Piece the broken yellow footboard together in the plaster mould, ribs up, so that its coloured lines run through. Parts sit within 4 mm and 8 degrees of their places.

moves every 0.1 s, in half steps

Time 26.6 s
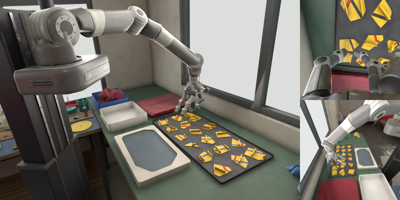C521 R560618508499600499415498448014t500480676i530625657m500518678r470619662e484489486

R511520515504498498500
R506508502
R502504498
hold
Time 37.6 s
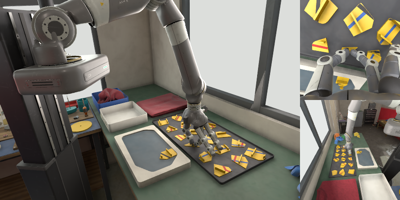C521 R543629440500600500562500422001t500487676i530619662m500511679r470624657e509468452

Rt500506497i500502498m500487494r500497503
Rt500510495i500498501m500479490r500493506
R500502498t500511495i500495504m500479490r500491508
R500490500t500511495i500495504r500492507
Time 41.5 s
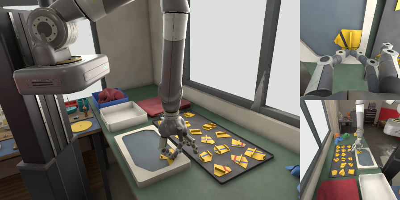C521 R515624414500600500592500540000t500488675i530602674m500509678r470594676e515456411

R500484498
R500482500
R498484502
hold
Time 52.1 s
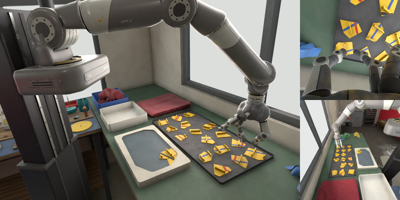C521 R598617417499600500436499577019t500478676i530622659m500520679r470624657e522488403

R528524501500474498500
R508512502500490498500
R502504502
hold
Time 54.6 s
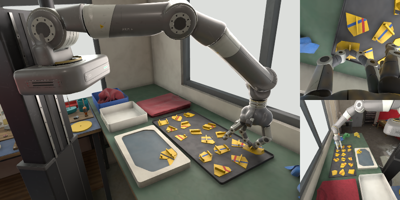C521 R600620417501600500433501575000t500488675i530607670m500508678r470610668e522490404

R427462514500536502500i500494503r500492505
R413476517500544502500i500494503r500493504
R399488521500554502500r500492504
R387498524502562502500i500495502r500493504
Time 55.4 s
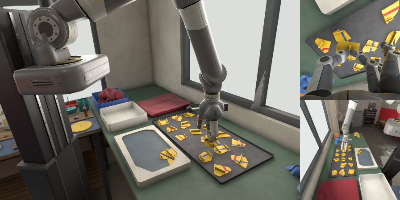C521 R558614426501600500506500600000t500488675i530596675m500508678r470596675e514455417

R387500522500564504500
R387500522500562502500
R387500522500562502500
R385500524500562502500
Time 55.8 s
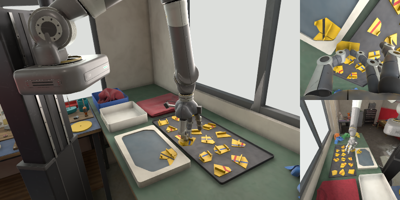C521 R530614431500600500558500581000t500488675i530595676m500508678r470595676e509448427

R387502522498564502500
R397510519498558502500
R419522516500546502500
R444526511500532502500
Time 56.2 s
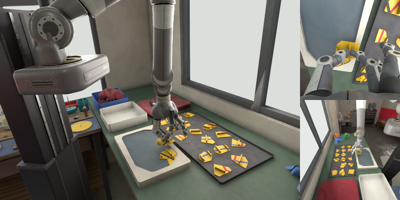C521 R509616436500600500585500552000t500488675i530595676m500508678r470595676e508449433

R474520503500518500500
R492512502
hold
R502500500502500500500
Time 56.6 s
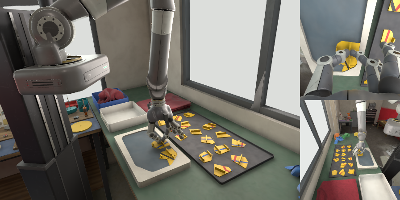C521 R504620436500600500591500541000t500488675i530595676m500508678r470594676e510452434

R502500500
R500500500500500500500
hold
hold
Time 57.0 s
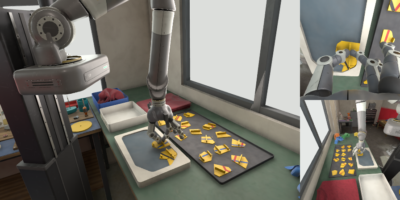C521 R504620437500600500591500541000t500488675i530595676m500508678r470594676e510452433

hold
hold
hold
hold
R502510498
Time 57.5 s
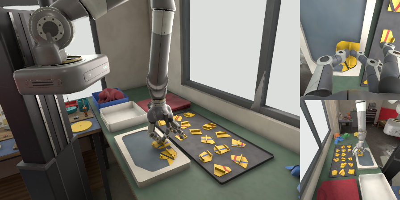C521 R504620437500600500591500541000t500488675i530595676m500508678r470594676e510452433

R504520498500502500500
R502522498
R500518498
R502510498
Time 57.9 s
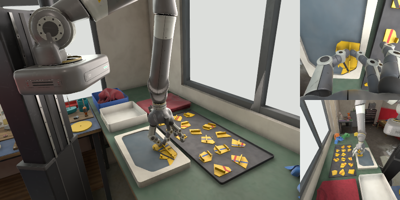C521 R505624436500600500591500541000t500488675i530595676m500508678r470594676e512456433

R504506498
hold
hold
hold
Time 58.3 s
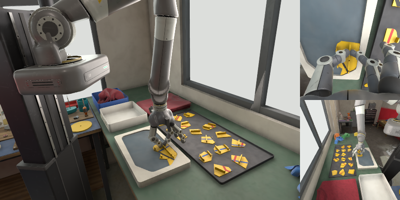C521 R505625436500600500591500541000t500488675i530595676m500508678r470594676e512457432

Rt500508497m500486494
R500498498t500499500m500499500
Rt500498500m500501500
R500496500t500497500m500503500
Rt500497499m500504499
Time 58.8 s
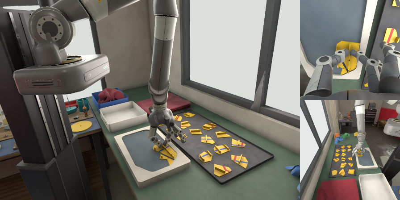C521 R505625436500600500591500541001t500485676i530595676m500510678r470594676e512457432

R500496500t500492500i500509496m500510500r500509496
R500486500t500493500i500519490r500516492
R500474502500498500500i500520489r500521488
R511460517500486500500i500518488r500519488
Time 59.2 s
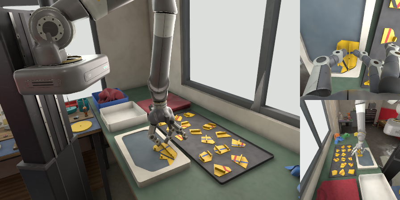C521 R505621436500600500591500541018t500479675i530610668m500519678r470608669e511453432

R524452537500472500500i500513490r500514489
R542466570500456500500i500509492r500509492
R557486597498444500500i500506495r500504496
R566498607498434500500r500505496
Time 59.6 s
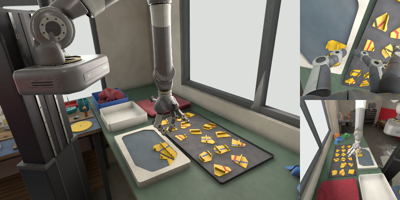C521 R512614447500600501578500563019t500478675i530622659m500520678r470619662e502447445

R566500609500426500500r500508493
R566500605500424500500r500505496
R566500605500424500500r500503497e490530543
R566502607500424500500
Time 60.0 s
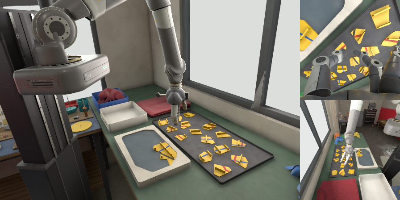C521 R527614471499600500531500595019t500478675i530625657m500520678r470624657e499453457

R561506603502428498500
R550518581502440498500
R535528556502454500500
R520526531502472500500
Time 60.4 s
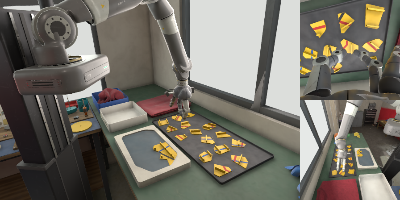C521 R540618493499600499476500597019t500478675i530625657m500520678r470624657e502464461

R507516510502488498500
R500508500
hold
hold
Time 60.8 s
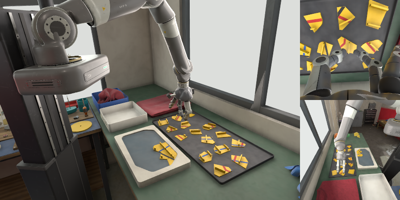C521 R541620494500600500471500596019t500478675i530625657m500520678r470624657e503466461

hold
hold
R500518498t500503501m500495500
R500538498t500504501
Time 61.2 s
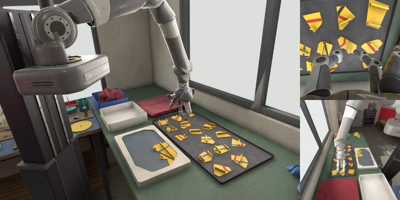C521 R541622494500600500471500596019t500478676i530625657m500520678r470624657e503468461

R500542498m500494500
R502530500t500505500m500494500
R500518500t500506500m500494500
R500510500t500506500m500494500
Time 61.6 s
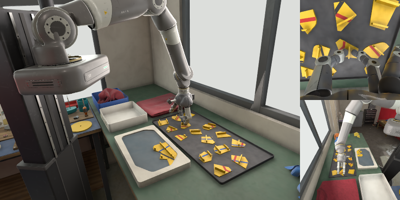C521 R541629494500600500471500596008t500482676i530625657m500514678r470624657e504474462

Rt500506500m500494500
Rt500506500m500499500
Rt500504498m500494497
Rt500510495i500497503m500484492r500495504
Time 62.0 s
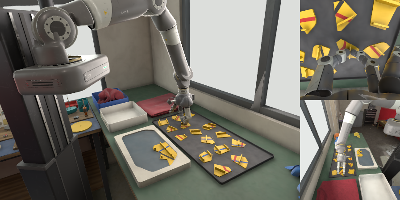C521 R541629494500600500471500596000t500488676i530624657m500511679r470624657e504474462

Rt500515492i500493506m500473486r500493506
Rt500517492i500491508m500471485r500493506
R500490500t500516492i500492507r500492506
R498476498500502500500i500492506r500492506
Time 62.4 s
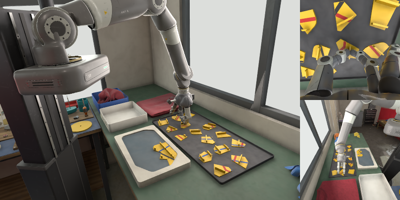C521 R541629494500600500471500596000t500488675i530617664m500509678r470617663e504474462

R491450490500514500500i500492505r500492506
R481434479500528500500i500494504r500492505
R458440456500542500500i500493504r500492505
R432460431500556502500i500492505r500492505
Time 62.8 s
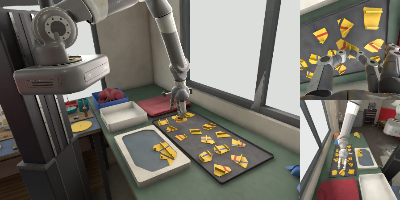C521 R536617489501600500491500600000t500488675i530608670m500509678r470607670e500460460

R422480420500568502500r500492505
R420494416498574500500i500494503r500492504
R420500416498574502500r500496502
R420500418500574502500r500497501
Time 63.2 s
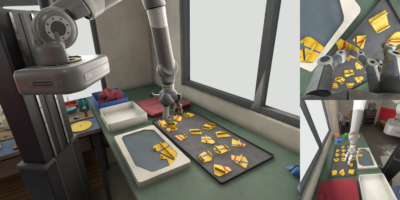C521 R518614470500600500545500589000t500488675i530600674m500509678r470598675e496449458

R420502416500576502500i500497501r500497501
R420506418498572502500i500496502
R434516433498560502500
R453526452500546502500
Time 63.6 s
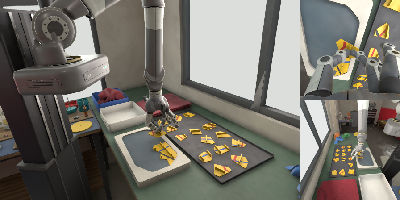C521 R500617452500600500587500549000t500488675i530596676m500509678r470595676e501448450

R475524473500528502500
R489516491500512500500
hold
R500502502
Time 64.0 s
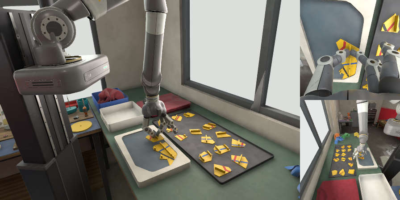C521 R498620450500600500591500541000t500488675i530596676m500509678r470595676e505452446

hold
hold
hold
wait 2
R502510500500502500500
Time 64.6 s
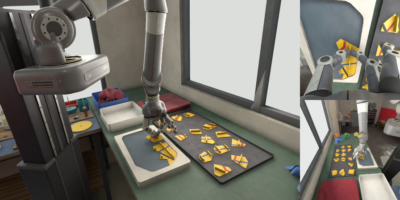C521 R498620450500600500591500541000t500488675i530596676m500509678r470595676e505452446

R502520500
R500522500
R500518498
R502510498
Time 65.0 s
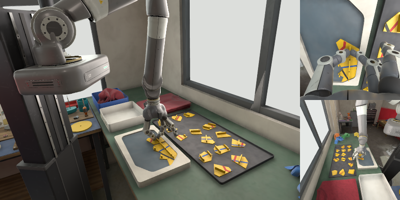C521 R498624450500600500592500540000t500488675i530596676m500509678r470595676e507456447

R504506496
hold
hold
hold
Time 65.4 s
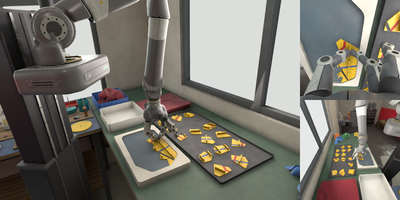C521 R499625449500600500592500540000t500488675i530596676m500509678r470595676e507457446

Rt500512495i500499500m500479490r500499500
R500498500t500504498m500493497r500499500
Rt500499500i500501500m500501500r500501500
R500498500t500498500i500501500m500502500r500501500
R498496500t500497500m500503500
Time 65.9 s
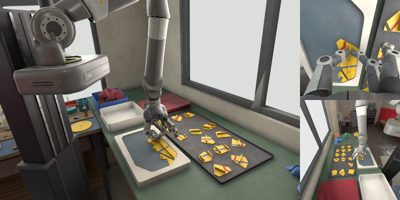C521 R499624449500600500592500540002t500486676i530596676m500511679r470596676e507457446

R498494500t500496500m500503500
R500486500t500490500i500514492m500510500r500514492
R504476500500502500500t500492500i500521487m500508500r500517491
R520460497500506500500i500520487r500517490
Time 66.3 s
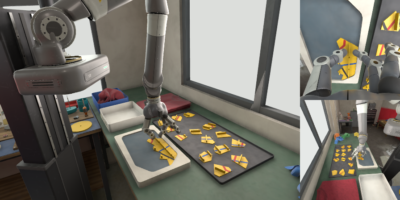C521 R500620449500600500592500539017t500479676i530610668m500519678r470609669e506454446

R544450494500510500500t500498500i500515489r500516489
R581466488500518500500i500511492r500512491
R613488484500524500500r500510492
R627498483500528500500i500505496r500505495
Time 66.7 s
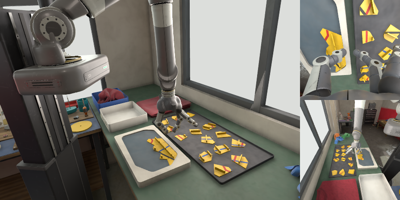C521 R516614447500600500596500527020t500477676i530623659m500520678r470622659e504447443

R627500483500530500500e509522510
R623500482500530500500r500503497e511532515
R623500484500530500500r500503497e515538511
R627500481500532498500r500503497e518548509
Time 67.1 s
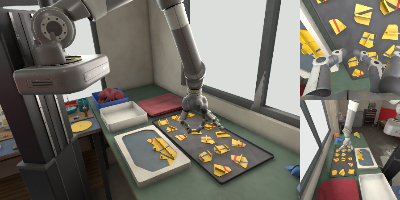C521 R548614443499600500600501501020t500477676i530625657m500520678r470620661e506454445

R627500481500532498500r500503497e520552505
R623500484500530498500r500503497
R623500484500530498500r500503497
R619502484500530498500
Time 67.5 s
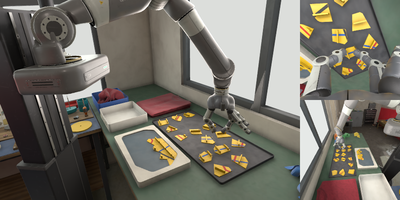C521 R575614439499600500597501477020t500477676i530625657m500520678r470618663e511468446

R615504484500528498500r500506494
R595516487500524498500
R572528490500520496500
R542528494500514496500
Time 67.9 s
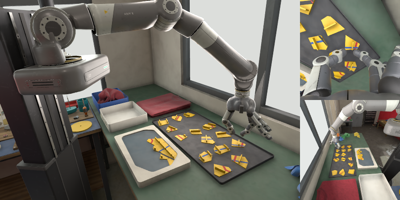C521 R593618437499600499592501461020t500477676i530625657m500520678r470619662e516487441

R516518499
R504508500
hold
hold
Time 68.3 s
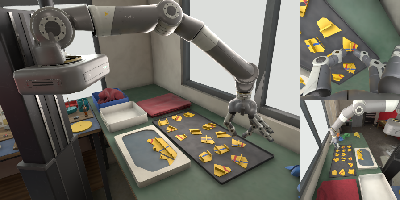C521 R595620436500600500591500459020t500477676i530625657m500520678r470619662e517491440

R500500500
hold
hold
R500520498t500505500m500494500
R500538498
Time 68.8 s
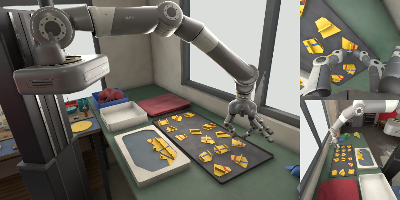C521 R595623436500600500591500459016t500479676i530625657m500518679r470619662e517492440

R500542498t500505500m500494500
R502530500t500505500m500494500
R500520500t500505500m500494500
R498510500t500505500m500494500
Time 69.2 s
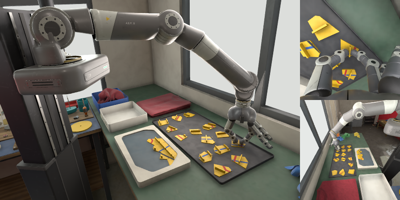C521 R595629436500600500591500459003t500485676i530625657m500511679r470619662e517500438

R500504500t500505500m500494499
Rt500505500m500499499
Rt500505498i500499501m500490496r500505496
Rt500510495i500495504m500481491r500501499
Rt500514492i500492507m500473486r500497503
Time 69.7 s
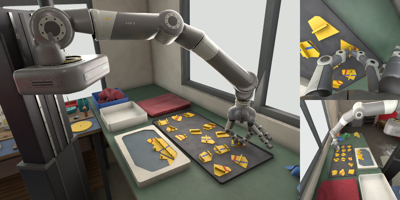C521 R595629436500600500591500459000t500487676i530625657m500510679r470620661e517500438

R500502500i500492507r500493506
R498490500t500515493i500492506r500493506
R496476500500502500500i500492506r500493505
R490450503500512500500i500493505r500495504
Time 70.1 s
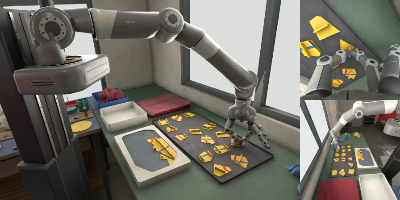C521 R595627436500600500591500458000t500488675i530613666m500508678r470611668e517497439

R474434505500526500500i500492505r500495503
R445442513500538500500
R419460518500546502500i500494503r500499501e465414556
R401478523500556502500i500494503
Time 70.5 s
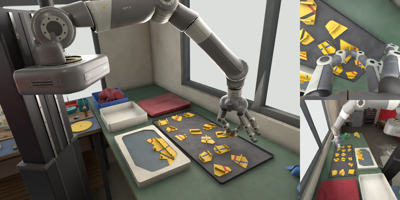C521 R584615439500600501576500435000t500488675i530605671m500508678r470602674e513478448

R389490526498568502500i500494503
R381498526498574502500i500493503
R381500528500574500500
R381500528500574502500i500495502
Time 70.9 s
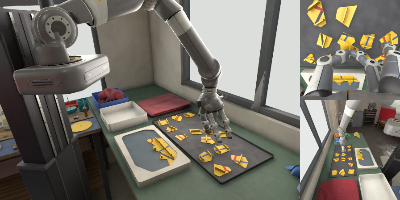C521 R558614445501600500531500405000t500488675i530598675m500508678r470606671e502465461

R381500526500574502500e445470557
R381500526500574502500
R381500528500574502500
R381500528498574502500
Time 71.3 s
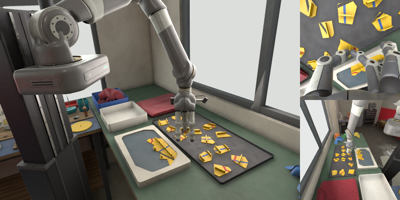C521 R532614451501600501473501404000t500488675i530595676m500508678r470606671e490457471

R381502526498574502500
R381502528500574500500
R381504528500574500500e442486537
R397512523500564502500e446502541
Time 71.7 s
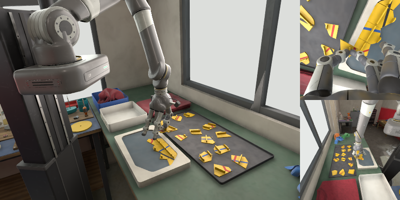C521 R505614457501600500424501435000t500488675i530595676m500508678r470606671e478453480

R421524516500550502500
R452526510500534502500
R480520505500518502500
R496512500
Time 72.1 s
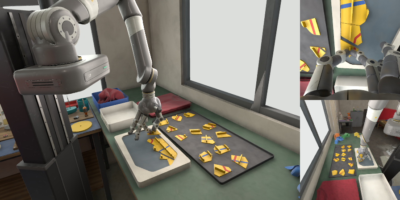C521 R493619460500600500409500458000t500488675i530595676m500508678r470606671e472457486

hold
R500500500
hold
hold
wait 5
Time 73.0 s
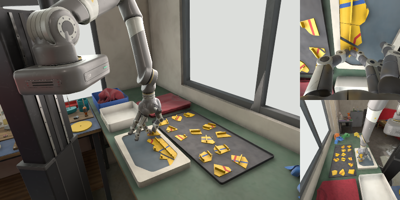C521 R493620460500600500409500459000t500488675i530595676m500508678r470606671e472458486

R502510498500502500500
R504520498
R502522498
R500516500
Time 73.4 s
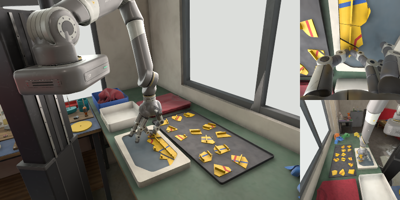C521 R494623460499600500409500460000t500488675i530595676m500508678r470606671e473461487

R502510498500500498500
R504506496
R504502498
hold
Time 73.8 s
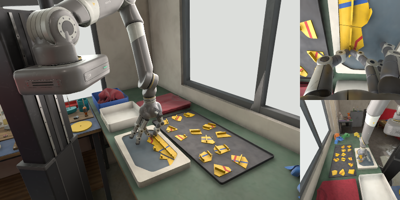C521 R494625459500600500409500460000t500488675i530595676m500508678r470606671e473463488

R500500500
hold
Rt500511495m500481491r500501499
Rt500504499m500493498
R500498500t500499500m500501500r500501500
